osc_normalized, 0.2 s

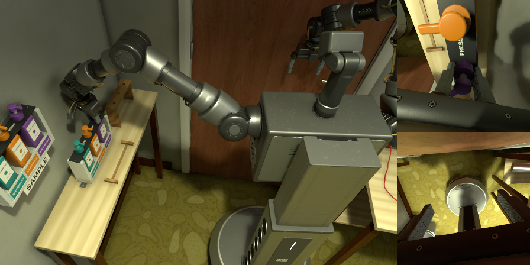R 452 -69 290, 0 0 -100, 0 -100 0, 110. L 237 794 172, 13 -7 -99, 46 89 -1, 31. Base. Camera -594 379 1107, 64 -1 -77, 2 -100 3

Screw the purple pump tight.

[0.000, 0.000, 0.000, 0.000, 0.000, 0.000, -1.00, 0.000, -0.006, -0.002, 0.005, -0.017, -0.605, 1.00, 0.000, 0.000, 0.000]
